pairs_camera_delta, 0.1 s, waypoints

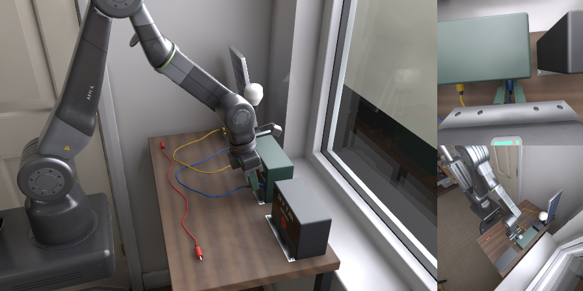R 94 102 1018, 24 80 55, 23 50 -84, 13. Camera 1464, -1 -86 -51

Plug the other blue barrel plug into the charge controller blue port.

position x=+10 y=-2 z=+1 rotation rx=+0.1 ry=+0.3 rz=-0.4 grip=-13
